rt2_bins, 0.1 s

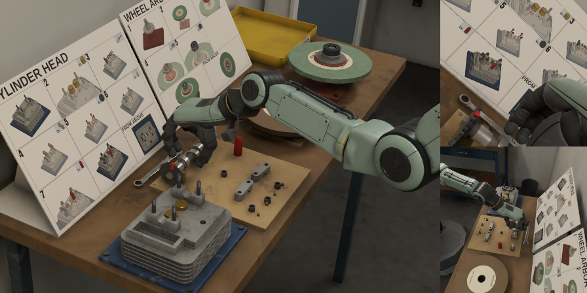R 794 26 45, 19 -3 -98, 94 31 17, 42, tips 19 25 148, 31 86 150, 8 86 150, -13 48 80. Camera -163 904 918, 59 -60 -55, -69 -72 5

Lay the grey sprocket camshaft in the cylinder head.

0 128 128 126 128 128 128 161 128 128 128 128 128 128 128 128 128 128 128 128
